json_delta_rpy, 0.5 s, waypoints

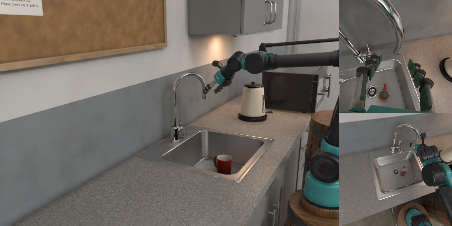R 95 -633 426, -32 -66 -68, -90 43 0, 70. Camera 1576 57 782, -81 -52 -28, -53 85 -3

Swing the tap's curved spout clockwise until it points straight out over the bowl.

{"arm": {"position": {"x": -1.8, "y": -2.0, "z": -1.1}, "rotation": {"roll": 0.0, "pitch": 0.1, "yaw": 0.0}}}
